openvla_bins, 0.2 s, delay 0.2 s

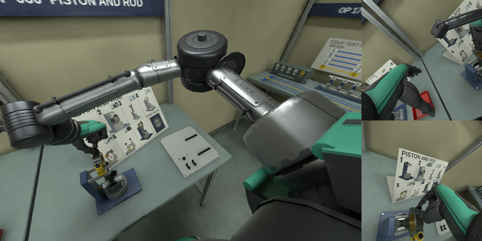R -281 88 428, -3 76 64, -3 -64 76, 1, tips 15 35 124, 17 57 125, 6 45 63, -10 42 56, -22 42 51. L -442 141 239, -2 76 65, 54 55 -63, 96, tips 15 12 123, 21 -106 124, 4 -106 125, -13 -107 122, -28 -104 102. Base. Camera 584, 2 -76 -65

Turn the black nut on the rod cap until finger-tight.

129 128 128 128 132 131 0 128 128 128 128 128 128 128 128 128 128 128 128 128 128 128 128 128 128 128 128 128 255 128 128 128 128 128 128 128 128 128 128 128 128 128 128 128 128 128 128
